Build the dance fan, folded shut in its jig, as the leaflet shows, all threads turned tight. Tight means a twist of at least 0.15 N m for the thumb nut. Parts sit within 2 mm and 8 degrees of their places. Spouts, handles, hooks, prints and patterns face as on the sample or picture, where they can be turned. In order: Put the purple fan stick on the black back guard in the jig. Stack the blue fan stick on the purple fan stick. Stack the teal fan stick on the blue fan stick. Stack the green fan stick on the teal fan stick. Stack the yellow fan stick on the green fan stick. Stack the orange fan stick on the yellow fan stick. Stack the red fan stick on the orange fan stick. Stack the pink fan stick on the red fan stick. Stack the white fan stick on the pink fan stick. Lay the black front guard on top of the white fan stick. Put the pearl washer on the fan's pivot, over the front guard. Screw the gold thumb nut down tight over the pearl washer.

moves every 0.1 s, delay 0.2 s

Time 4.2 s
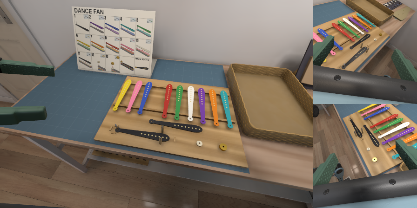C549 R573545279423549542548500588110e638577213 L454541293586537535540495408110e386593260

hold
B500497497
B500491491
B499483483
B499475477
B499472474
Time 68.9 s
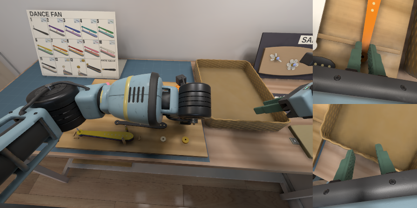C549 R583581315474586543586500551040e638510230 L523603324503587549600500493013e445560300

L500500500500500500497
L500500500500500500497
L500500500500500500497
L500500500500500500497
L500500500500500500497
L500498500500500500497
L500488500500500500497
L498477499500501500497e496484504
L489473497500507500497e483482505
L478476495500512500497e469489503
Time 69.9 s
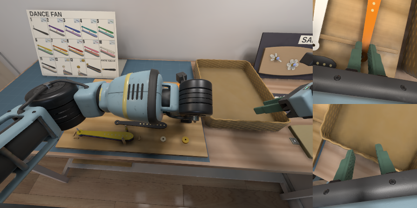C549 R583581315474586543586500551040e638510230 L523598324503587549600500493013e444557300

L471486494500515500497e458496500
L467496493500518500497e451499497
L467501492500519500497e449499494
L466501492500519500497e449499490
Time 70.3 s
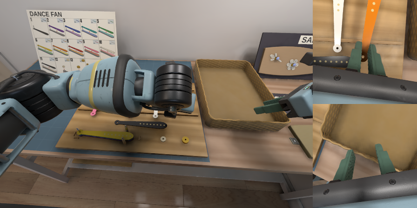C549 R583581315474586543586500551040e638510230 L512591322514587547596500471013e427554301

L466500492500518500497e450501486
L467501492500518500497e451502482
L467501492500518500497e452500479
L465501492500518500497e453497476
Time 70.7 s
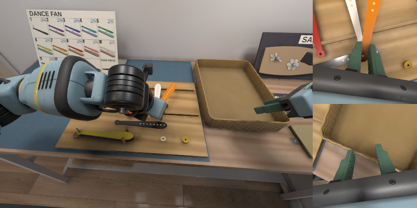C549 R583581315474586543586500551040e638510230 L497592318527587542583500445013e405554295

L465501491499519500497
L466500491499519500497
L466500492500519500497
L466501492500519501497
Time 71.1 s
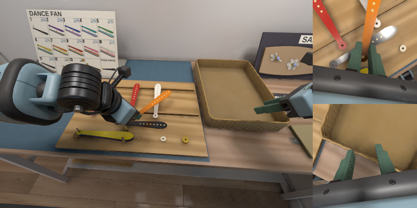C549 R583581315474586543586500551040e638510230 L481591314538587532565499424013e385552283

L466501491500518501497
L465500491500518500497
L465500491500519500497
L465501491500519500497
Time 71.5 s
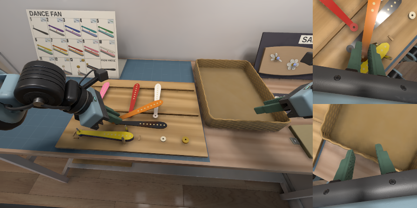C549 R583581315474586543586500551040e638510230 L466592310545587520541500409013e371551268

L465500491500519500497
L464500491500519500497e485492473
L466501491501518500497e488491476
L469502492501517500497
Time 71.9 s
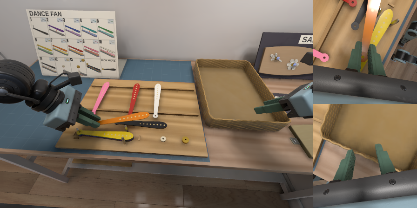C549 R583581315474586543586500551040e638510230 L450592306549587506513500401013e362548255

L478507494500512501497
L489511497500506501497
L496509499500503500497
L499503500500501500497
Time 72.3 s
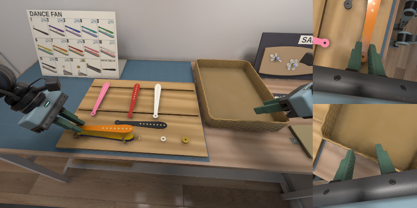C549 R583581315474586543586500551040e638510230 L440595303549587498495500400013e360547249

L500500500500500500497
L500500500500500500497
L500500499500500500497
L500497491500500500497
L499494483500500500497
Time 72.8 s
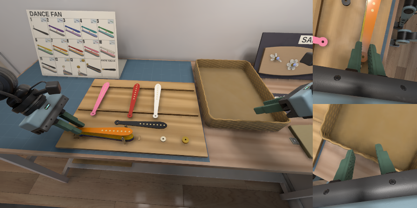C549 R583581315474586543586500551040e638510230 L440596303549587497494500400013e359547248

L499494480500499500506
L499495481
L500497488
hold
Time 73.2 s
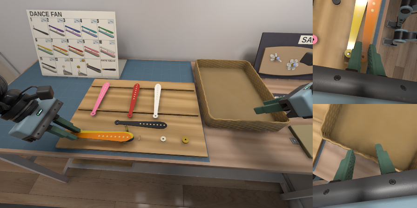C549 R583581315474586543586500551040e638510230 L440593295549587498495500400013e357545242

L500500500
hold
L500500501
L500500508
L500501516
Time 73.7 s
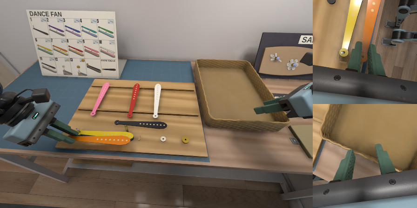C549 R583581315474586543586500551040e638510230 L440593294549587498495500400013e357545242

L501502521
L501502521
L501505515
L500507508
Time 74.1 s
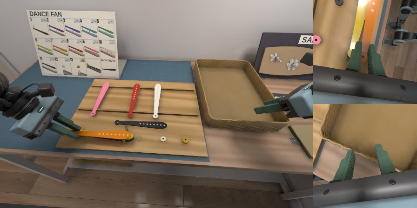C549 R583581315474586543586500551040e638510230 L440593301550587497495500400013e359547248

L500505504
hold
L500501500500500501500
hold
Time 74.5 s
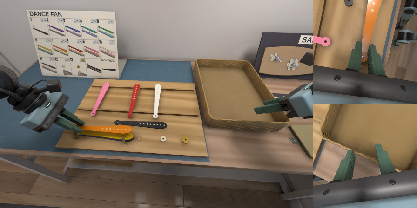C549 R583581315474586543586500551040e638510230 L440596305550587498495500400013e360548250

hold
hold
L499502499
L499504499
L500506500
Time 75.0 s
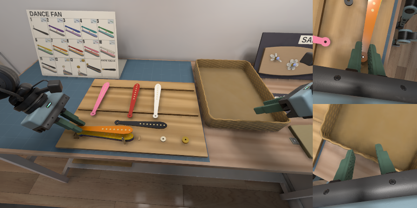C549 R583581315474586543586500551040e638510230 L440596304549587497495500400013e360548249

L500509500
L500510500
L500506500
hold
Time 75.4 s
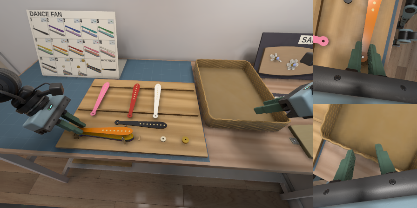C549 R583581315474586543586500551040e638510230 L440598304549587498495500400013e360549249

hold
L500502500
L500500500
L500502501
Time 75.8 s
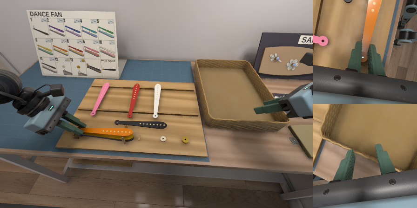C549 R583581315474586543586500551040e638510230 L440599304549587498495500400013e360549249

L501504501
hold
hold
hold
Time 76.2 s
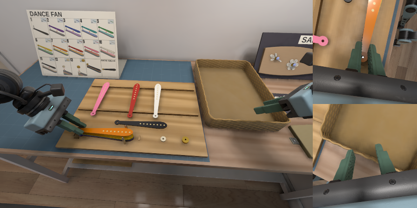C549 R583581315474586543586500551040e638510231 L440599304549587498495500400013e360549250

L501502501
L501500501
L501501501
L500502501
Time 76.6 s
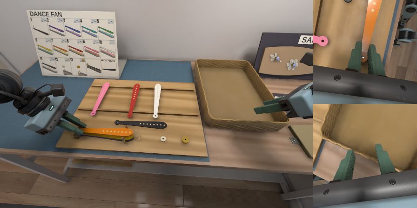C549 R583581315474586543586500551040e638510230 L440599304549587497494500400013e360549250

hold
L500501500
hold
hold
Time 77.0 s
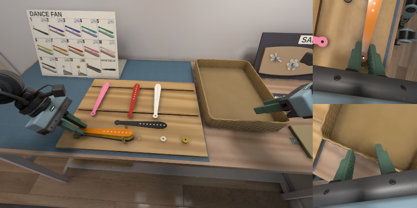C549 R583581315474586543586500551040e638510230 L440599304549587497495500400013e360549250

L500503501
L500506501
hold
hold
hold
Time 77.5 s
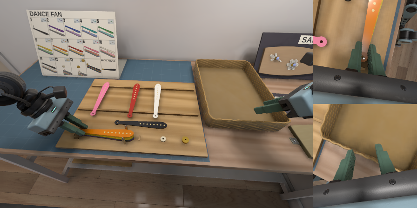C549 R583581315474586543586500551040e638510230 L440601304549587497494500400013e360550250

L500500500500500500511
L500499500
hold
hold
hold
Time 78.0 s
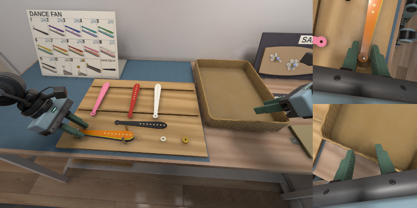C549 R583581315474586543586500551040e638510230 L440601304549587497494500400024e360550250

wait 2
L500489500
L501478500500499500500
L505478503500493500500
L511484507500487500500e501494504
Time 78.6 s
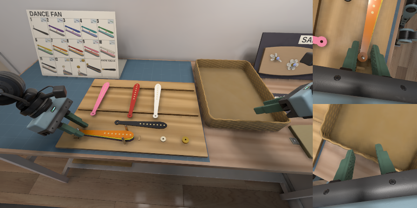C549 R583581315474586543586500551040e638510230 L440597304549587497495500400024e360549250

L515491509500484500500e503496508
L515497510499482500500e504499509
L515500510499482500500
L516500510500482500500
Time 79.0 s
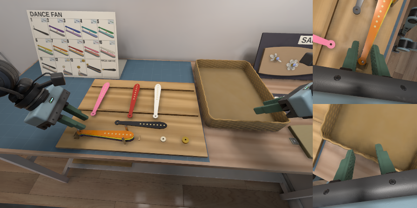C549 R583581315474586543586500551040e638510230 L445591308548587507515500401024e361547253

L515501509500482500500
L515500510500482500500
L514500510500482500500
L514500510500482500500
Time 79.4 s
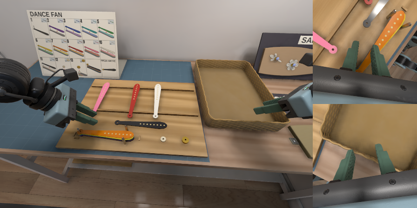C549 R583581315474586543586500551040e638510231 L453592313544588521544499410024e364549259

L514500510500482500500
L514500509500482500500e514501520
L515500509500482500500e515500521
L514500509499482500500
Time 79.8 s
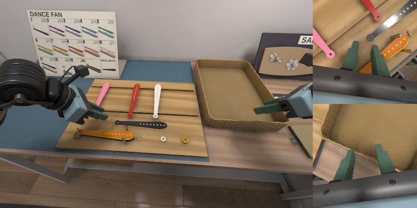C549 R583581315474586543586500551040e638510230 L458592316537588531564499423024e369550267

L514500509499482500500
L514501509500482500500
L513500509500482501500
L513500508499482501500
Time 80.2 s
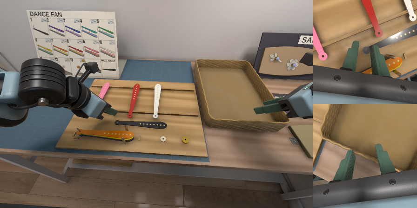C549 R583581315474586543586500551040e638510230 L465592320527588539583499444024e378551276

L514500508500482500500
L514500508500482500500
L513500508500482500500e526499519
L512500508500483500500e525498517
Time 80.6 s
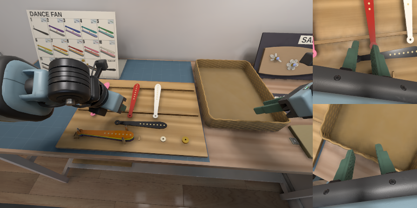C549 R583581315474586543586500551040e638510230 L471592324515588545595500468024e389552286

L510500506500487500500
L508500504500491500500
L504500502500495500500
hold
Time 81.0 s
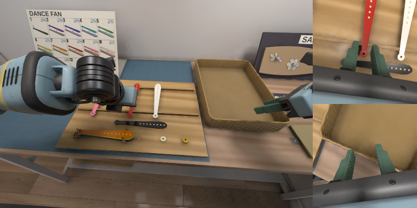C549 R583581315474586543586500551040e638510230 L475591327505588547600500491024e397552291

hold
L500508500
L500516500
L499521499
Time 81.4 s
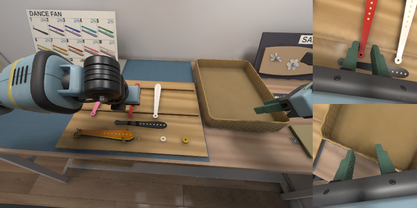C549 R583581315474586543586500551040e638510230 L476592327503588547600500493024e398553292

L499520499
L500517500
L500512500
L500507499
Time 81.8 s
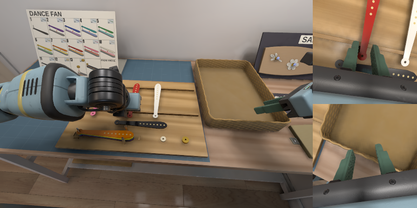C549 R583581315474586543586500551040e638510230 L476600327503588547600500493024e398557290

L500502500
hold
L500500500500500500496
hold
hold
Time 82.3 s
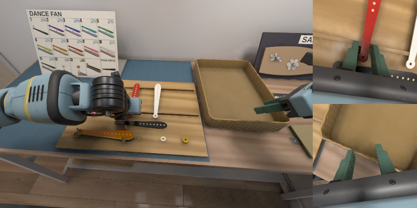C549 R583581315474586543586500551040e638510230 L476603327503588547600500493024e398558290

L500500500500500500496
hold
L500500500500500500496
hold
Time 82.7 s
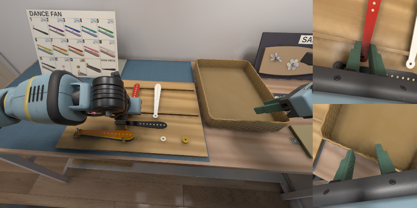C549 R583581315474586543586500551040e638510230 L476603327503588547600500493016e398558290

L500500500500500500497
hold
L500500500500500500497
L500500500500500500497
L500500500500500500497
L500500500500500500497
L500500500500500500497
L500500500500500500497
L500498500500500500497
L500487500500500500497
L500476500500501500497
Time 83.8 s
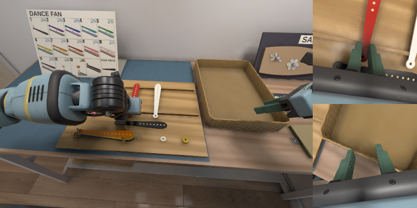C549 R583581315474586543586500551040e638510230 L476603327503588547600500493013e398558290

L496472497500506500497e493481499
L491475494500512500497
L487485493500516500497
L486496492499518500497
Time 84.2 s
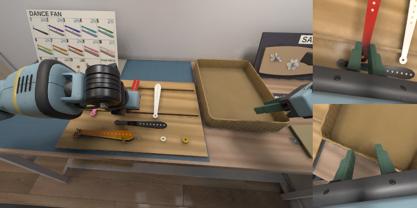C549 R583581315474586543586500551040e638510230 L475593326506588547599500487013e394551289

L486501491499519500497
L486500491500519500497
L486500492501519500497
L486501491500519500497
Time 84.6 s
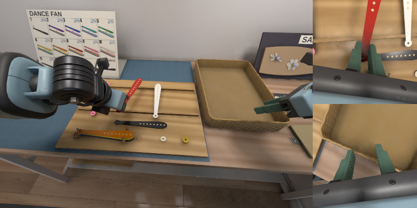C549 R583581315474586543586500551040e638510230 L469591323519589543592500460013e382551281

L486501491500519500497
L486500491500519500497
L485500491500519500497
L485501490500519500497e484494479
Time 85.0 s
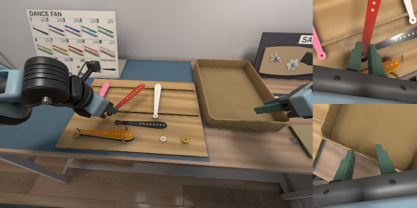C549 R583581315474586543586500551040e638510230 L463591319530588536576500436013e373550271

L485501490500519500497e486495480
L485500490500519500497e487496481
L485501490500519500497e488496482
L485500491500519500497
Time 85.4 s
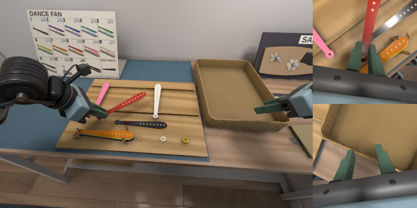C549 R583581315474586543586500551040e638510230 L456591314539588525555500416013e366548262

L485500491500519500497
L485501490500519500497
L484501490500519500497
L484500490500519500497
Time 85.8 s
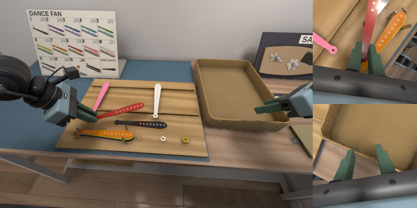C549 R583581315474586543586500551040e638510230 L449591310545588513529500404013e363547255

L485500490500519500497
L486502491500517500497
L490507494500512500497
L494511497500507501497
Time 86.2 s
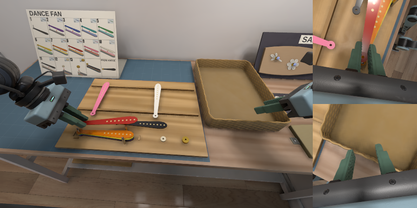C549 R583581315474586543586500551040e638510230 L442591305547588500500499400013e361547252

L498508499500502501497
L500503500500500500497
L500501500500500500497
L500500500500500500497
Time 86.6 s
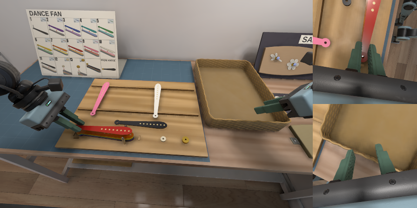C549 R583581315474586543586500551040e638510230 L440595304547588496492499400013e361547251

L500500500500500500497
L500501500500500500497
L500503500500500500497
L500504500500500500497
L500506500500500500497
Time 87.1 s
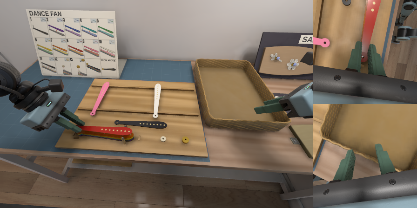C549 R583581315474586543586500551040e638510230 L440595304547588495491499400013e361548251

L500508500500500500497
L500509500500500500497
L500506500500500500497
L500503500500500500497
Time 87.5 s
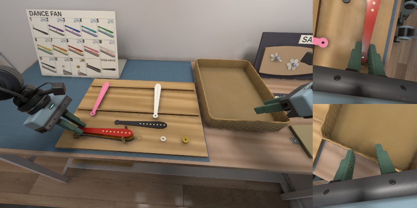C549 R583581315474586543586500551040e638510230 L440599304547588495491499400013e361549251

L500501500500500500497
L500500500500500500497
L500500500500500500497
L500502500500500500497
L500503500500500500497
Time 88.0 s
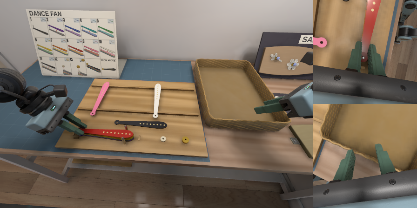C549 R583581315474586543586500551040e638510230 L440599304547588495491499400013e361549251

L500503500500500500497
L500501500500500500497
L500500500500500500497
L500500500500500500497
